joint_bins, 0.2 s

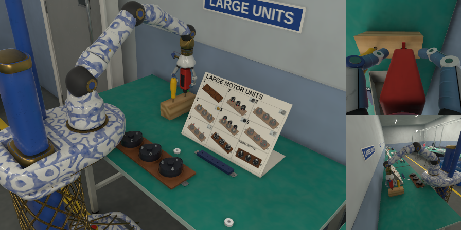R joints -11 51 -14 71 12 60 27, 633 33 149, -1 1 -100, 86 -51 -2, 63, tips 0 -40 147, 34 20 147, -34 20 147. Torso joints 588. Base. Camera -469 -1020 871, 60 62 -51, 72 -69 1

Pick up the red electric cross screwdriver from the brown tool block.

128 130 128 128 128 126 128 97 128 131 128 125 126 128 131 126 128 128 128 128 128
